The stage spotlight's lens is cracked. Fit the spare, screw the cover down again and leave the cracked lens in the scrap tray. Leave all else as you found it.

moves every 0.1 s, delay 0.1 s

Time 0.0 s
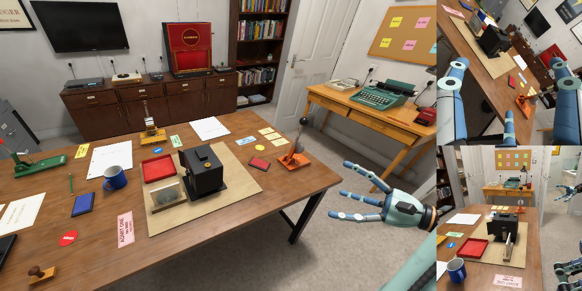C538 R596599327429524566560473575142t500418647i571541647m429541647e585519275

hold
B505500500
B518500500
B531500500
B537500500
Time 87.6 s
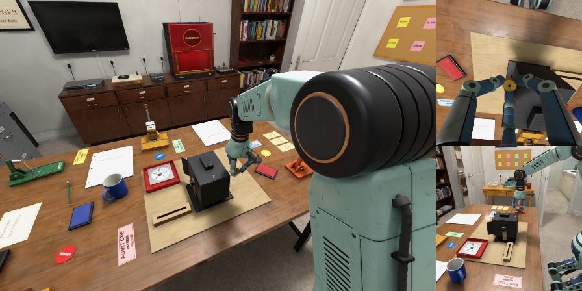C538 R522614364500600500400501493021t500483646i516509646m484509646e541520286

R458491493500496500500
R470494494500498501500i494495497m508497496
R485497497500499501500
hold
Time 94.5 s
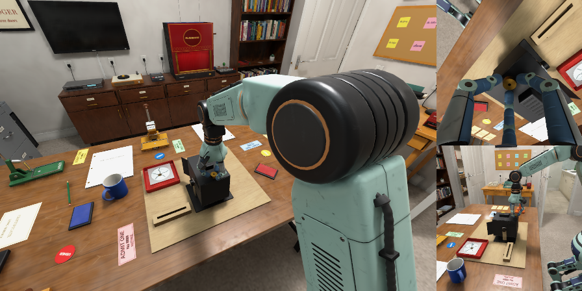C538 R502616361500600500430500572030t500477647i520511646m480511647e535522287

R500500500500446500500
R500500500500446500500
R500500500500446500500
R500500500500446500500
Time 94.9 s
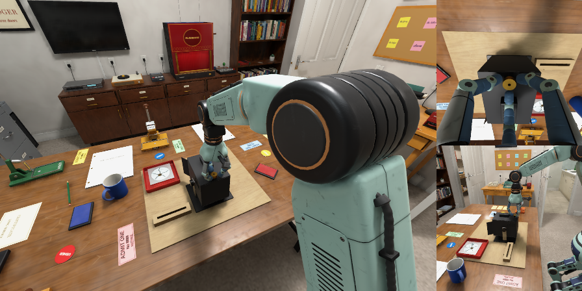C538 R502616361500600500400500498030t500477647i520511646m480511647e535522287

R500500500500446500500
R500500500500446500500
R500500500500446500500
R500500500500450500500t500506500i496498500m505498500
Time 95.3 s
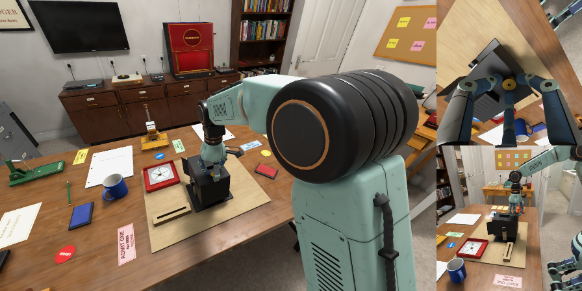C538 R502616361500600500434500425030t500477647i520511646m480511647e535522287

R500501500500469500500
R500503500t500506500i496498500m505497500
Rt500501500i496498500m501500500
Rt500502499i499500500m502499499
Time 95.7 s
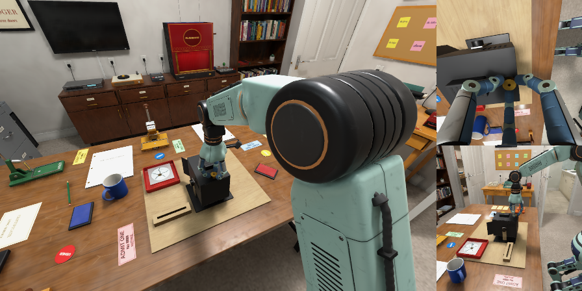C538 R502616361500600500476500403023t500481647i517510647m483510647e535522287

Rt500505498i496498498m506496497
Rt500508497i493496497m509495496
R500501500500504500500t500506497i495497497m507496496
R500500500500523500500m507496497
R500500500500543500500
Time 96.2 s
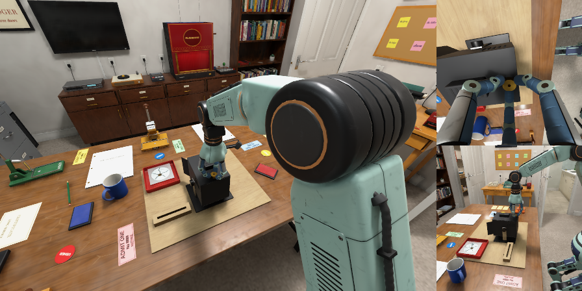C538 R502616361500600500473500404021t500482647i516509646m484510647e535522287

R500500499500552500500t500506498i494498497
R500500499500553500500i493497497m507494497
R500500500500554500500t500507497i492497497m508494496
R500500500500554500500t500508497
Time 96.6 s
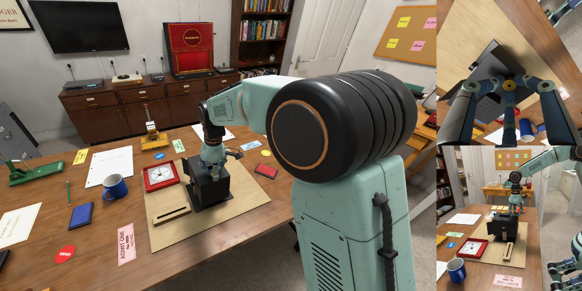C538 R502616361500600500416500446021t500482647i516508646m484510647e535522287

R500500500499554500500m508494496
R500500500499554500500i491497496
R499500500500554499500
R499500500500554499500
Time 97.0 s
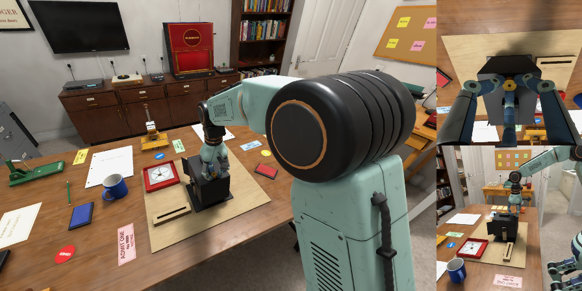C538 R502616361500600499403500524020t500483647i516509646m484510647e535522287

R500500500500554500500
R500500500500554500500
R500500500500554500500
R500500500500555500500
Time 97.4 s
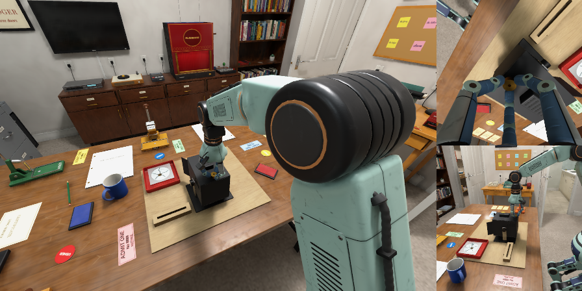C538 R502616361500600500451500587020t500483647i516509646m484510647e535522287

R500500500500554500500
R500500500500554500500
R500500500500554499500
R500500500500554499500
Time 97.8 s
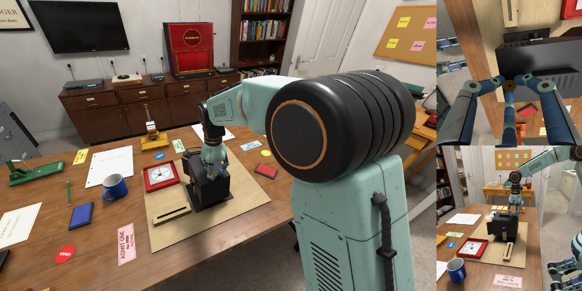C538 R502616361500600500532501595020t500483647i516509646m484510647e535522287

R500500500501554500500
R501500500501554500500
R500500500500554500500
R500500500500554500500
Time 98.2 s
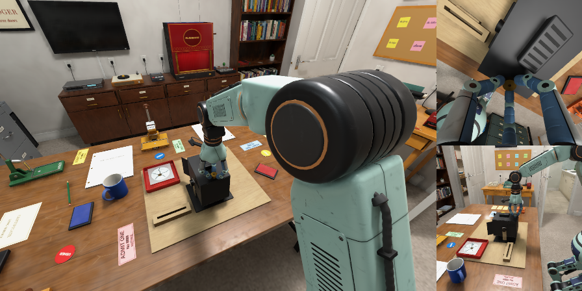C538 R502616361500600500591500541020t500483647i516509646m484509647e535522287

R501500500500553500500
R501500500500550499500t500505498i494497498m506495497
R500499500500532499500t500502499i498499499m502498499
R500499500500506500500t500499500i501501500m499501500
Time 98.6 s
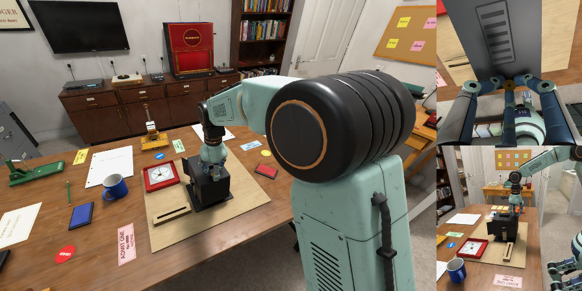C538 R502616361500600500593500463020t500482647i516509646m484509647e535522287

R500498500500478500500t500497500i503502500m497502500
R500497500500457500500t500496500i503502500m496502500
R500498499500448500500
R500500500500447501500t500497500i501501500m499501500
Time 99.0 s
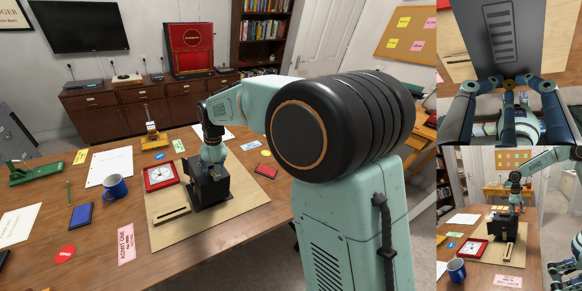C538 R502616361500600500599500487027t500479647i519510646m482511647e535522287

R500500500499446501500
R500500500500446500500
R500500500500445500500
R500500500500445500500t500500499
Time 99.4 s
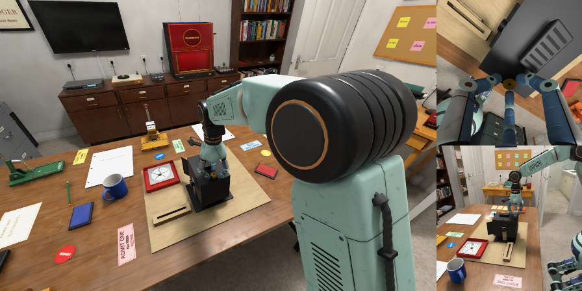C538 R502616361500600500577500563030t500476647i520511646m480512647e535522287

R500500500500447500500
R500500500500446500500
R500500500500446500500m500499500
R500500500499447500500
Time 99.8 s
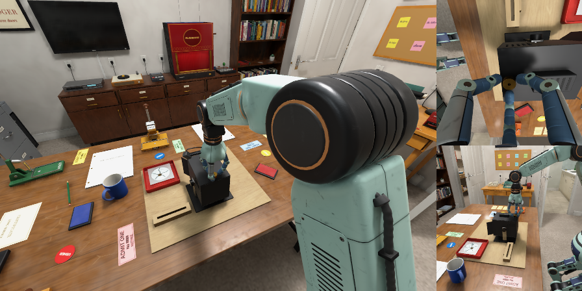C538 R502616361500600500505500600030t500477646i520511646m480512647e535522287

R500500500499446500500
R500500500500446501500
R500500500500446501500
R501500500500446500500
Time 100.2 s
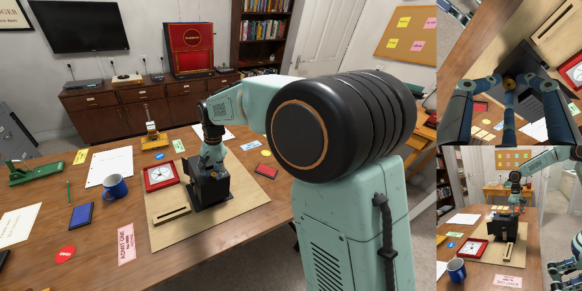C538 R502616361500600500430500572030t500477646i520511646m480511647e535522287

R500500500500446500500
R500500500500446500500
R500500500500446500500
R500500500500446500500
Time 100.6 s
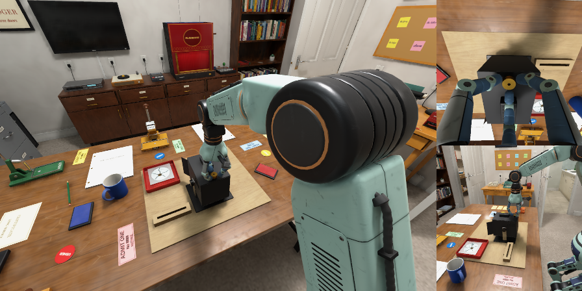C538 R502616361500600500400500498030t500477646i520511646m480511647e535522287

R500500500500446500500
R500500500500446500500
R500500500500446500500
R500500500500450501500t500504500i496498500m505497499
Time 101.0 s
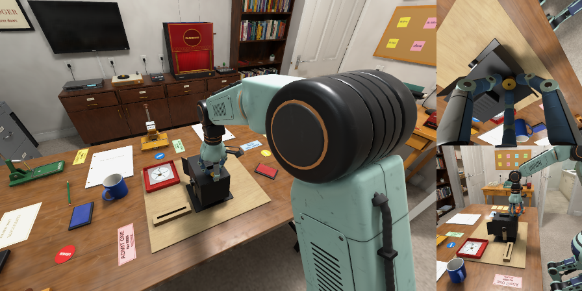C538 R502616361500600500434500425030t500477646i520511646m480511647e535522287

R500502500500470501500
R500503500500490500500t500504500i496498500m505498500
R500503500t500504500i496498500m500501500
Rt500501500i498499499m502499499
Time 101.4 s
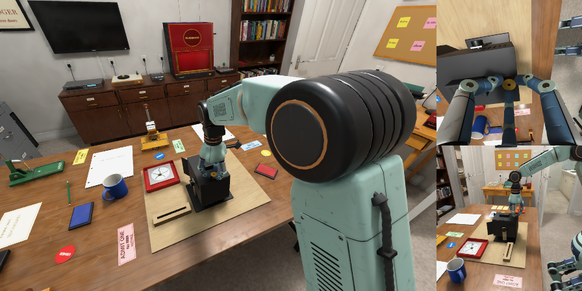C538 R502616361500600500476500403023t500480646i517510647m484509647e535522287

Rt500503498i494496497m506496497
Rt500503498
R500500500500504500500
R500500500500523500500i495497498
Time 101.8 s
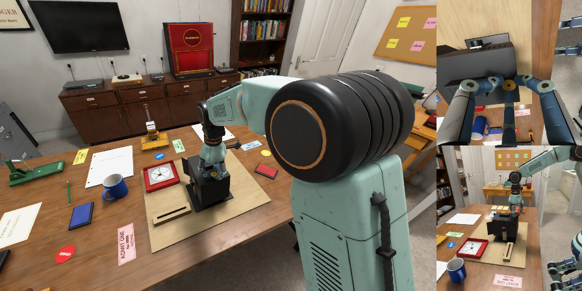C538 R502616361500600500475500403021t500481646i516509646m484509646e535522288

R500500500500543500500i495498498m505497498
R500500500500551500500m505496498
R500500500500553499500t500504498i493498497m505495497
R501500500500554499500t500505498i493497497m506495497
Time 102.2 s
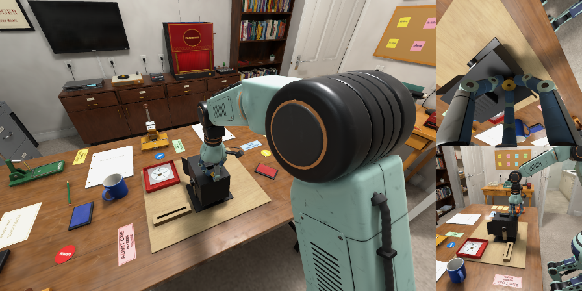C538 R502616361500600500422500437021t500481646i516509646m485509646e535522287

R501500500500554500500m507494496
R500500500500555500500
R500500500500554500500
R501500500500553500500
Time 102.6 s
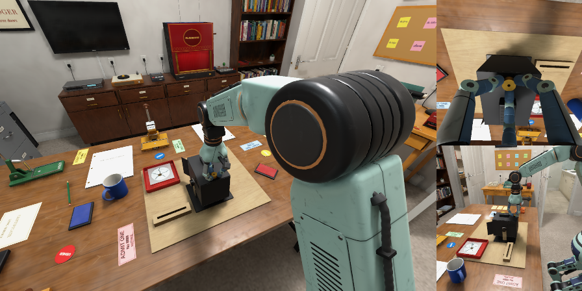C538 R502617361500600500401500514021t500481646i516509646m485509646e535522287

R501500500500554500500
R500500500500554499500
R500500499500555499500
R500500499500554500500
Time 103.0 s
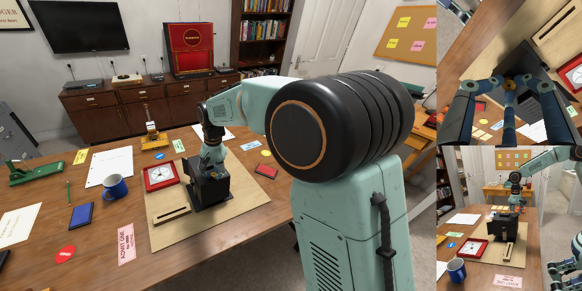C538 R502617361500600500443500582021t500481646i516509646m485509646e535522287

R500500499500553500500
R500500499500553500500
R500500500500554500500
R500500499500555500500
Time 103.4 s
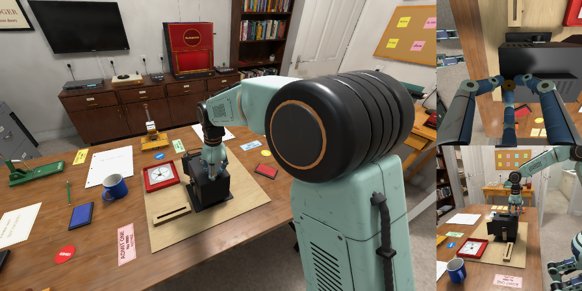C538 R502617361500600500521500598021t500481646i516509646m485509646e535522287

R500500499500555500500
R500500499500554500500i492497496
R500500500500553500500
R500500500500553500500
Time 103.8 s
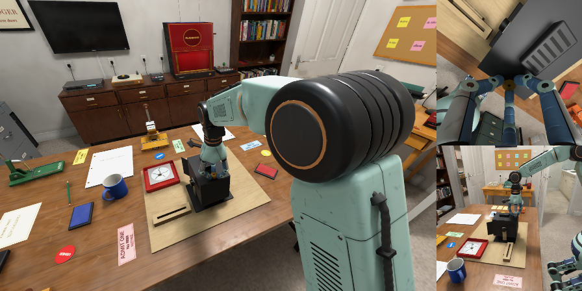C538 R502617361500600500586500551021t500481646i516509646m485509646e535522287

R500500499500555499500
R500499499500555499500
R499499500500550500500t500504499i494498498m505495498
R500499500500531500500t500501499i498499499m502498499
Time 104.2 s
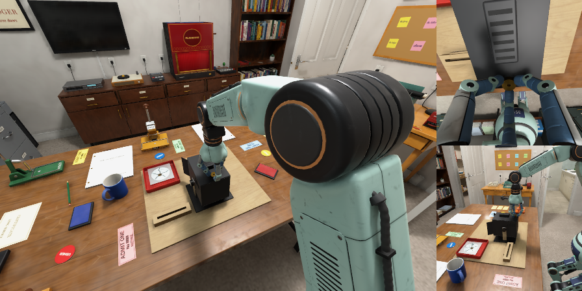C538 R502617361500600499596500472021t500481646i516509646m485509646e535522287

R500499500500507500500t500499500i501500500m499500500
R499498500500479500500t500497500i502501500m498501500
R500496500500457500500t500498500
R500497500500448500500t500499500
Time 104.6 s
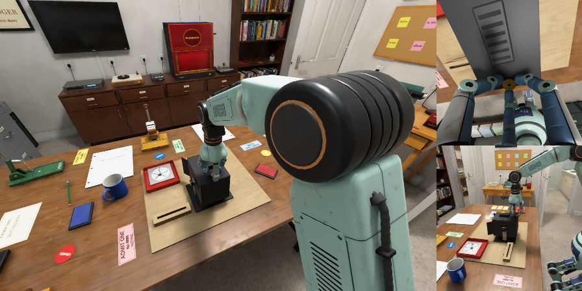C538 R502616361500600499597500477025t500479646i518510646m483510646e535522288

R500499500500446501500i501501500m499501500
R500501500500446501500i502501500m498501500
R500500500500446500500t500499500m498501500
R500500500500446500500
